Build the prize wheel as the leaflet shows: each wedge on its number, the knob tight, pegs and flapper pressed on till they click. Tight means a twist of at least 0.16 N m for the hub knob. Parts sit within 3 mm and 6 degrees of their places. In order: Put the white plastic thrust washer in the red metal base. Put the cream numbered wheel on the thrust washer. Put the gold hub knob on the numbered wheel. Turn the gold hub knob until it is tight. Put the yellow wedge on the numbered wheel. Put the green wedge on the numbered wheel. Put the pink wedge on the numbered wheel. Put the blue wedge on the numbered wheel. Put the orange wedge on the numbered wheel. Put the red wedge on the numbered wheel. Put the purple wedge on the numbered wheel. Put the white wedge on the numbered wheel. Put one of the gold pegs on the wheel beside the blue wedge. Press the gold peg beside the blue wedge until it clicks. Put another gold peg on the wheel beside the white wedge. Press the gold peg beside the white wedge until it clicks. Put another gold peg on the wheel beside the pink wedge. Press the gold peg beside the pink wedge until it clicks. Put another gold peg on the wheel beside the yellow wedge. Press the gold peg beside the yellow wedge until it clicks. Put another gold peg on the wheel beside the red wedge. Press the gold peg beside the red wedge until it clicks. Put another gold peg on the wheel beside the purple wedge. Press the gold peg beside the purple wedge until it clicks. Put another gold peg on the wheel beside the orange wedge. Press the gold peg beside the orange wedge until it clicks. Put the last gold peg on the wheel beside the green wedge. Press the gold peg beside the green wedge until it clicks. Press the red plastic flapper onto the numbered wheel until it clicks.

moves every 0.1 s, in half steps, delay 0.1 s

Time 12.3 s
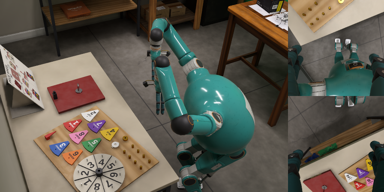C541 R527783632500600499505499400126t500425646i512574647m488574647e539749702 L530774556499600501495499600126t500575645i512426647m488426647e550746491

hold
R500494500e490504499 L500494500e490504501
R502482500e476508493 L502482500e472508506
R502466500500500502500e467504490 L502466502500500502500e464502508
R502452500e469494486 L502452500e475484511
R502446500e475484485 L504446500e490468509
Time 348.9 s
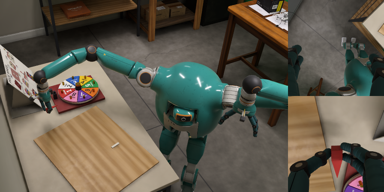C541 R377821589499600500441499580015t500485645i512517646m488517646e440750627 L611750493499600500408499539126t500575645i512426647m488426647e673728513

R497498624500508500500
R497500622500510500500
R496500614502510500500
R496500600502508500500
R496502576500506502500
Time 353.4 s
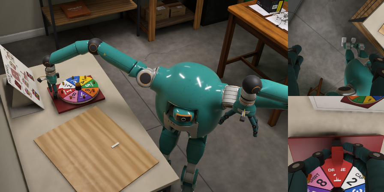C541 R373833637496600501451498587029t500478645i512523646m488523646e444746635 L611750493499600500408499539126t500575645i512426647m488426647e673728513

R500498500t500495501i500504500m500504501
R500490500t500488500i500512500m500511500
R500476500t500480500i500520500m500519500
R500454500m500517500
R504432500500502498500t500489500
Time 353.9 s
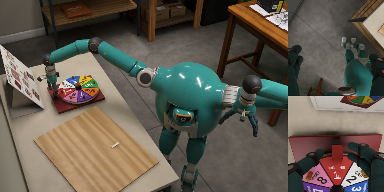C541 R373831638496600501451498587052t500465645i512534647m488534647e445745635 L611750493499600500408499539126t500575645i512426647m488426647e673728513

R520418497m500505500
R539416490500500498500t500498500
R565426484500500496500
R581444481
R581460481
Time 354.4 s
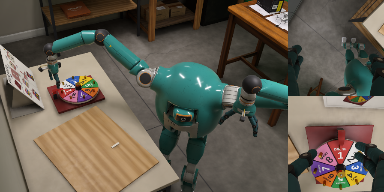C541 R381811636498600501451498587074t500454646i512545646m488545647e455733640 L611750493499600500408499539126t500575645i512426647m488426647e673728513

R571472484498500496500
R551482489
R530488492
R514496497
R504500500
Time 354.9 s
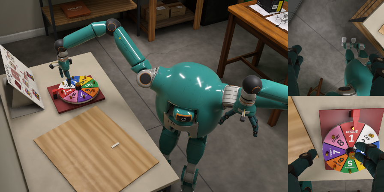C541 R398803632499600500451500587074t500454646i512545646m488545647e468721644 L611750493499600500408499539126t500575645i512426647m488426647e673728513

hold
hold
hold
hold
hold
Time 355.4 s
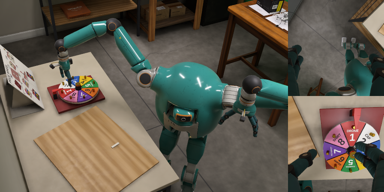C541 R398803632500600500451500587074t500454646i512545646m488545647e468721644 L611750493499600500408499539126t500575645i512426647m488426647e673728513

hold
hold
hold
hold
hold
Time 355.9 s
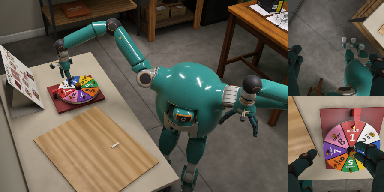C541 R398803632500600500451500587074t500454646i512545646m488545647e468721644 L611750493499600500408499539126t500575645i512426647m488426647e673728513

done
